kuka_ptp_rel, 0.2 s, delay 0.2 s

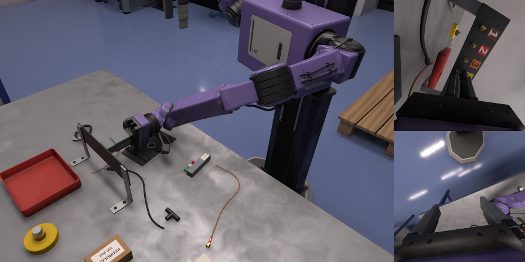R joints 154 42 61 107 97 118 -165, 393 -161 282, 0 0 -100, 0 100 0, 94. L joints 97 11 53 77 -147 -89 73, 737 98 78, 97 23 0, -6 24 97, 8. Torso joints 666. Base. Camera 826 745 623, -38 -68 -63, -87 49 -1

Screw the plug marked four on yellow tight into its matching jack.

R: PTP_REL {A1 -0.02, A2 -0.06, A3 0.00, A4 -0.06, A5 0.01, A6 0.01, A7 -0.02}
L: PTP_REL {A1 3.59, A2 -4.02, A3 -6.55, A4 -0.05, A5 4.56, A6 1.63, A7 -19.46}
L: GRIP(0.0)
